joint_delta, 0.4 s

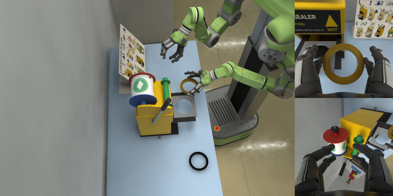R joints -20 -5 53 111 60 -146 -95, 512 -29 494, 67 28 -68, -74 19 -65, 44, tips 18 -30 146, 18 30 147, -18 30 147, -18 -30 147. L joints -42 -55 39 112 -13 -56 139, 397 29 236, 78 -24 -57, -30 -96 0, 126, tips 18 74 147, 18 -74 147, -18 -63 149, -18 63 149. Torso joints 762. Base. Camera 810 811 1667, -9 -48 -87, -95 30 -7

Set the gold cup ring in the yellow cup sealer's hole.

R500500500500500500500499t500501499i500500500m500500500r500500500 L576484485517433459621500t500500500i500500500m500521503r500478503 B500500500
